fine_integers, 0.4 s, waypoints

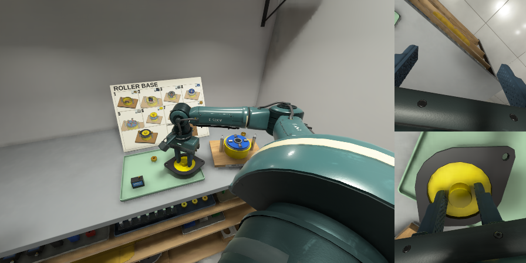R 422 -358 44, -1 0 -100, 96 29 -1, 38. L 443 98 324, 0 0 -100, 0 100 0, 110. Base. Head -48 35. Camera 88 -65 495, 55 -61 -57, -74 -67 0
42182,-35785,4370,-18746,-25131,28,3843,44253,9848,32362,3,-31414,2,11000,0,0,0,-8354,6091

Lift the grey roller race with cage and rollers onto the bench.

41787,-36665,7471,-18748,-25133,28,4643,44249,9846,32366,1,-31416,1,11000,-16,-3,-1,-8352,6092
